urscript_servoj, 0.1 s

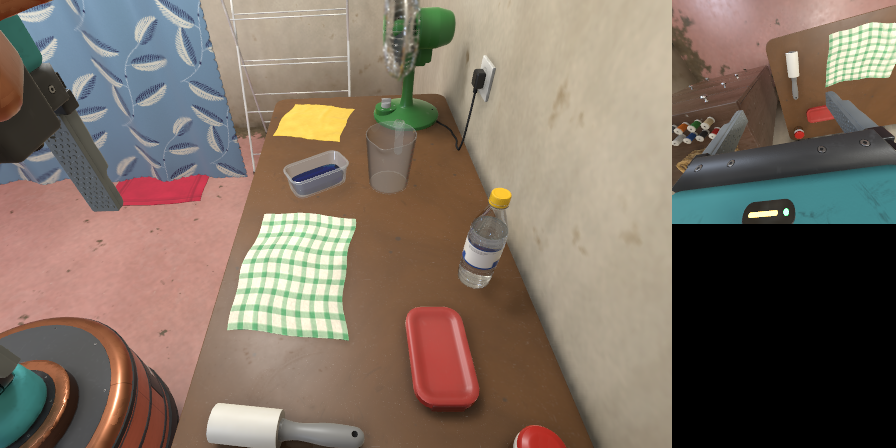R joints 13 7 68 0 105 -13, 685 -142 443, 0 0 -100, 0 100 0, 110. Camera 865 -279 601, -5 72 -70, 100 2 -5
servoj([0.2236, 0.1226, 1.1858, 0.0010, 1.8261, -0.2276])
rq_move(0)

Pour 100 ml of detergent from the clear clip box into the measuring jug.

servoj([0.1688, 0.0875, 1.2650, 0.0041, 1.7508, -0.2033])
